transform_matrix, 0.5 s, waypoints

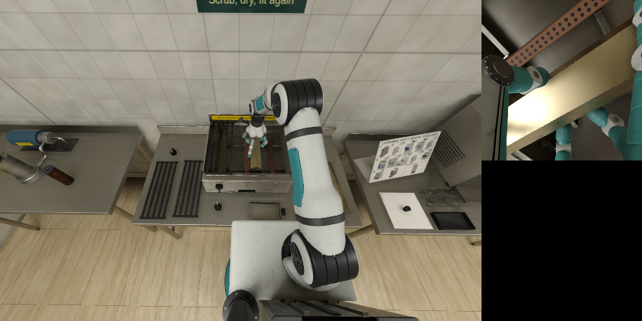R 662 112 235, 0 -1 -100, 0 -100 1, 56, tips 0 -33 145, 97 -35 141, 20 32 145, -20 32 145, -95 -35 142. Base. Camera 14 188 1044, 54 0 -84, 1 -100 0
matrix: 1.000 0.001 -0.003 0.662 0.001 -1.000 -0.006 0.112 -0.004 0.006 -1.000 0.235; gripper: 0.056; thumb: 0.000 -0.033 0.145; index: 0.097 -0.035 0.141; middle: 0.020 0.032 0.145; ring: -0.020 0.032 0.145; little: -0.095 -0.035 0.142
base: 0.000 0.000 0.000

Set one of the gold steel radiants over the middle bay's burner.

matrix: 1.000 0.001 0.000 0.675 0.001 -1.000 -0.001 0.151 0.000 0.001 -1.000 0.199; gripper: 0.040; thumb: 0.000 0.003 0.122; index: 0.093 -0.030 0.144; middle: 0.023 -0.004 0.130; ring: -0.023 -0.004 0.131; little: -0.090 -0.029 0.145
